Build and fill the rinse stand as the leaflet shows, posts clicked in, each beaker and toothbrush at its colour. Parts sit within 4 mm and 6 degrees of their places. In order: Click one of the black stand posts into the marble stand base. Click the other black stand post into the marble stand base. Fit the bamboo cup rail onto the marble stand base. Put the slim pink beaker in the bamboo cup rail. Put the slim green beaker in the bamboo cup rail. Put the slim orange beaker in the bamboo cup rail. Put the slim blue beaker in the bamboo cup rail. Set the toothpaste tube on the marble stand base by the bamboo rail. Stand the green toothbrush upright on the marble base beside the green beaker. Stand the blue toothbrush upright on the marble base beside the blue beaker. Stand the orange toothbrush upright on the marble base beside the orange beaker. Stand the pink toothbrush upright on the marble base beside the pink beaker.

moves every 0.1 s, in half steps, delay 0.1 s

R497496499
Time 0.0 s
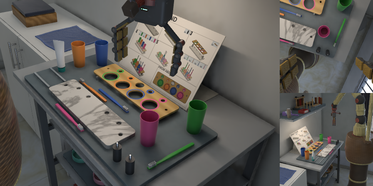C534 R505591414499600500587500450132e429451402

R497500499
R497510499e505516502
R496524500e503530501
R496538500e503544501
R497546499e505550502
R497554499e510554502
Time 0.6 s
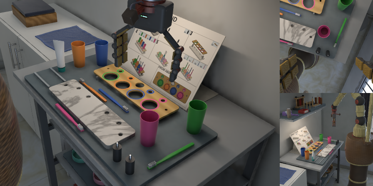C534 R505598414499600500587501450132e429458402

R496552497e510552502
R497542499e505546502
R497538499e503544501
R496538500e503546501
R495542498e503546501
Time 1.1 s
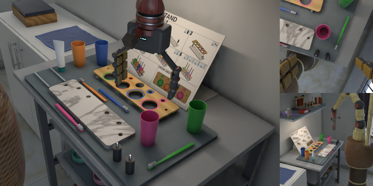C534 R505609414499600500587500450132e430468402

R497540499e503546501
R497540499e505546502
R497538499e504544503
R497536499e503544501
R497540499e503546501
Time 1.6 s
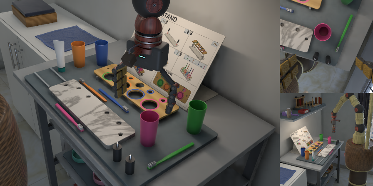C534 R505621414499600500587501450132e430481402

R497538499e503546501
R497528499e498540501
R497512499e497526499
hold
hold
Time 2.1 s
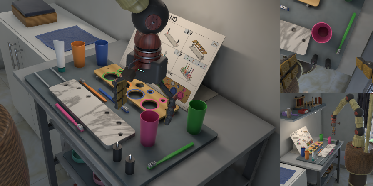C534 R505629414499600500587501450132e429488402

hold
hold
hold
B500501500
B500507500
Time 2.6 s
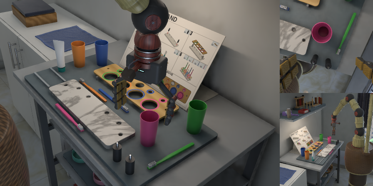C534 R505629414499600500587501450132e429488402

B501519500
B502532500
B503545500
B504555500
B504562500
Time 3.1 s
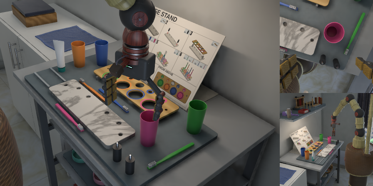C534 R495629420499600500587501451132e418488408

B504567501
B504569501
B504568500
B504564500
B504558500
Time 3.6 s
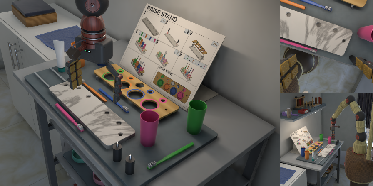C534 R465629440499600500587500451132e386488430

B503549501
B502538500
B501525500
B501512500
hold
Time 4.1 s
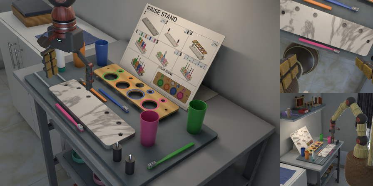C534 R448628451500600499587500451132e373488439

hold
hold
hold
hold
hold
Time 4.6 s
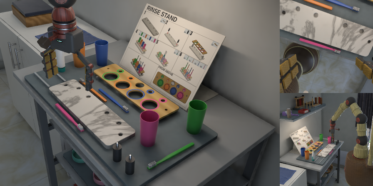C534 R448629451499600500587501451132e372488439

hold
hold
R511490486500502500460
R526484467500506500460
R550494440500510500460
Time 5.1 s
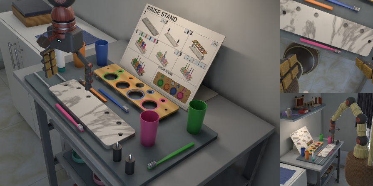C534 R449628449499600500587501450132e373488438

R569510420500514500500
R580524407499516498460
R584526405499518498460
R582522406499518498460
R582518406498518496460
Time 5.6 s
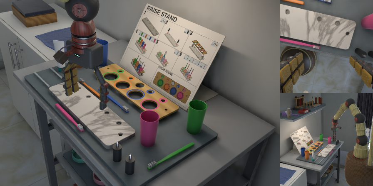C534 R466632431498600500580502440106e386496431

R583514403498518496460
R583514403498518496460
R584512405498518496464
R576514411499518498500
R557514432499514498500
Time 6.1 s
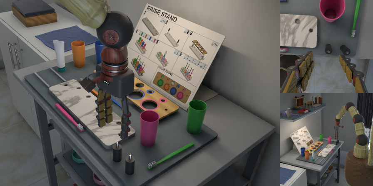C534 R490637405499600501569501428055e404512418

R536514457499510498500
R515508481498506496500
hold
hold
hold
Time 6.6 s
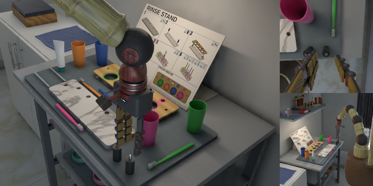C534 R497640397500600501564501423042e408517415

hold
hold
hold
R496494500
R496492500
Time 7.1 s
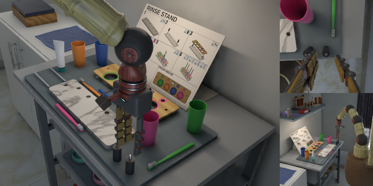C534 R497640398500600500564500423042e408517415

hold
hold
hold
R497514499
R497534499
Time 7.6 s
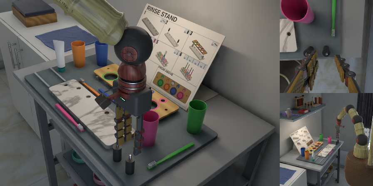C534 R497640398500600500564500423042e408517415

R498550501498500501500
R500550500
R498548501500500500500
R497546499
R496542497
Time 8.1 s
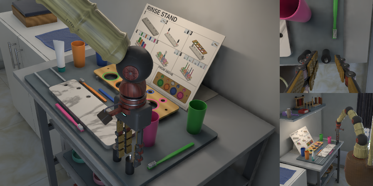C534 R497654398499600500564500423042e412524414

R497534499
R497518499
hold
R497496499
R496496500500500500460
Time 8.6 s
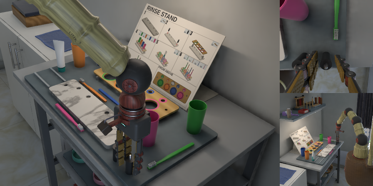C534 R497659398500600500564500423042e414527414

R497496499500500500460
R497496499500500500460
hold
hold
R497496499500500500464
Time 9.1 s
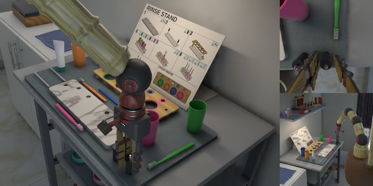C534 R497659398499600500564500423032e414527414

hold
hold
hold
hold
hold
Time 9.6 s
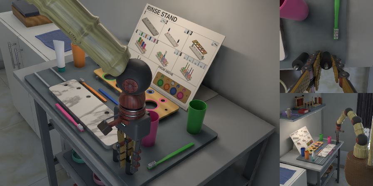C534 R497659398499600500564500423024e414527414

hold
R499472503
R501446511
R507418539
R507414571
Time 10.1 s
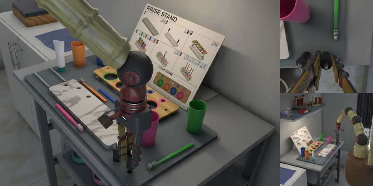C534 R498653399499600500564500423024e413524415

R501422598
R488444612500500500500
R465478612
R448504601
R448522569
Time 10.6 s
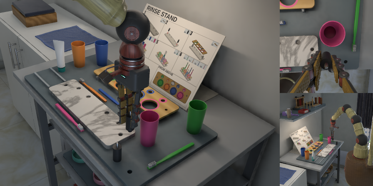C534 R493640427500600499564499423024e405512430

R464526539
R482518514
hold
R497498499
hold
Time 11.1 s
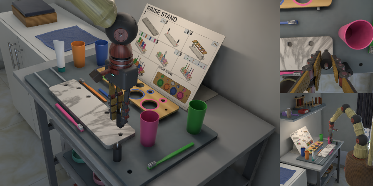C534 R489645432499600500564500423024e404512432

hold
hold
R497510499
R497524499
R497532499
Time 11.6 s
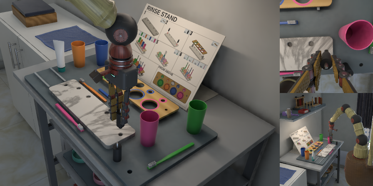C534 R488647432499600500564500423024e405513432

R499528498
R497524499
R496520497
R497518499501500497500
R496520500
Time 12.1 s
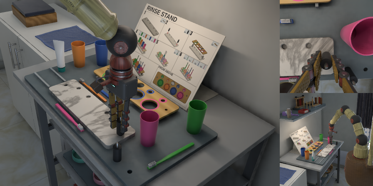C534 R489654432500600500564500423024e408517432

R496520500
R495522498
hold
hold
R496514500
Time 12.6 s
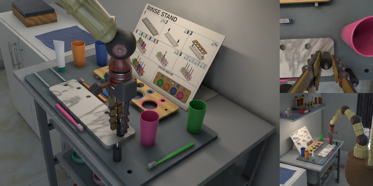C534 R489655432500600500564500423024e408518432

R496506500
R496498500
R496492500
hold
hold
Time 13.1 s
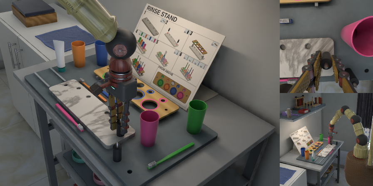C534 R489655432500600500564500423024e408517432

R497492499500500500518
hold
hold
hold
hold
hold
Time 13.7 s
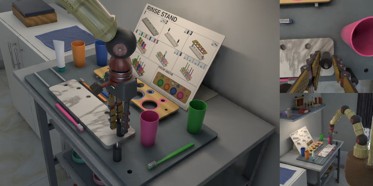C534 R489654432500600500564500423031e407517432

hold
R497496499
R497492499
R496472500
R495446496
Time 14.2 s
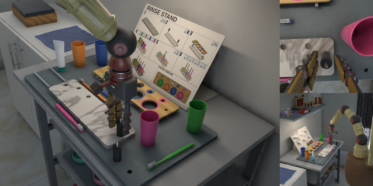C534 R489654432500600500564500423042e407517432

R497420477
R492414450
R493434416
R492466396
R493498407
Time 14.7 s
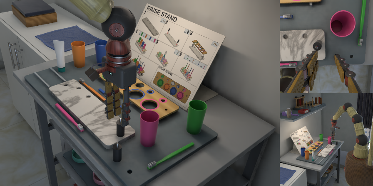C534 R488637420501600500564500423042e401508427

R495510437
R495510473498500501500
hold
hold
hold
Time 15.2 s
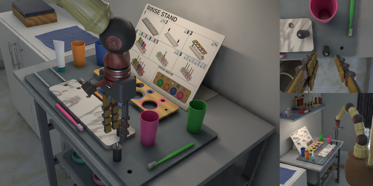C534 R488639409500600500564500423042e401509421

hold
hold
R497516499
R497534499
R497550499
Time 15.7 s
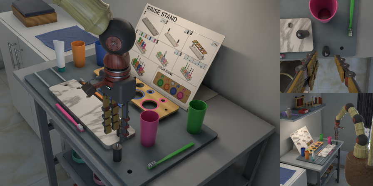C534 R487641409500600500564500423042e402510421

R499550498
R499552498
R497548499
R496544500
R496534500
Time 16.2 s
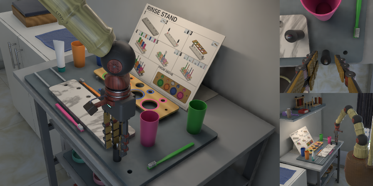C534 R488655409500600500564500423042e407517420

R497520499
hold
hold
R496496500499500498460
R496496500500500500460
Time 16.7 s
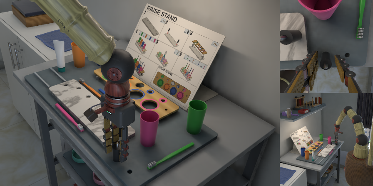C534 R488659409500600500564500423042e409520420

R498496501500500500460
hold
hold
R496496500500500500463
hold
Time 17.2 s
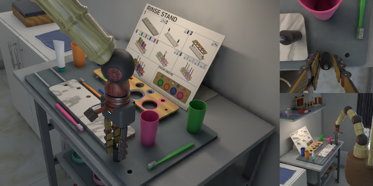C534 R488659409500600500564500423025e409520420

hold
hold
hold
hold
hold
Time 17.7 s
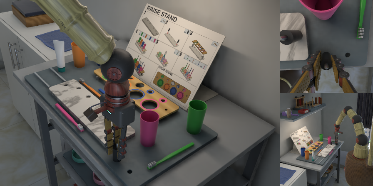C534 R488659409500600500564500423024e409520420

R497472499
R492450506
R474436538
R453444574
R438460599
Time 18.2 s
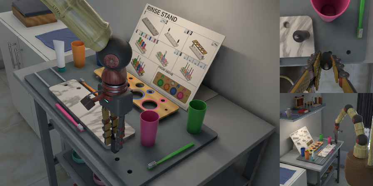C534 R485650414500600500564500423024e405515422

R432476609
R431490610
R432492609
R431492610503500501500
R431494612
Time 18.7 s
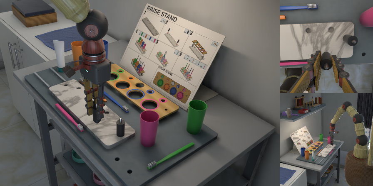C534 R466646444500600499564499423024e391502438

R431492612
R431492612
R429492611
R431492612
R431490612
